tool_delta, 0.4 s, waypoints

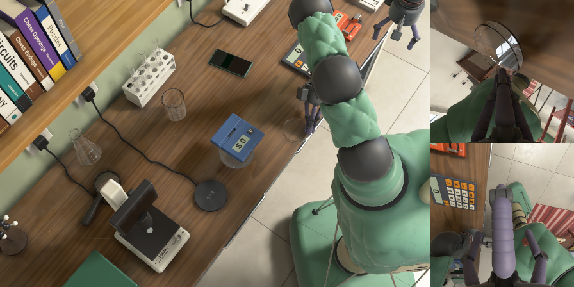R 464 1146 878, 0 100 0, 99 0 13, 102. L 228 1342 676, -16 69 -70, 15 72 68, 4. Camera 1366, -5 90 43, 100 5 0

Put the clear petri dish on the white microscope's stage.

R500500500 L514452435500501501496
